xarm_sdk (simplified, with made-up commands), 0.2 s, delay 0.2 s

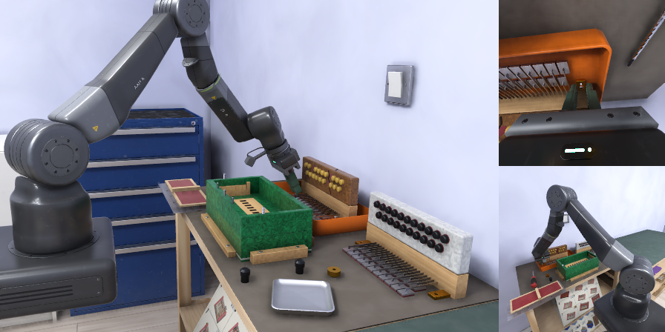R 694 238 28, 45 1 -89, 0 100 0, 17. Base. Camera 161 -893 387, 32 92 -23, 95 -32 1
arm.set_servo_cartesian([693.6, 237.6, 27.7, 179.7, 27.0, -179.9])
arm.set_gripper_position(128)
base.move(0.0, 0.0, 0.0)

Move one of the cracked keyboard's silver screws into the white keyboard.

arm.set_servo_cartesian([693.6, 237.9, 29.7, 179.7, 27.1, -180.0])
arm.set_gripper_position(0)
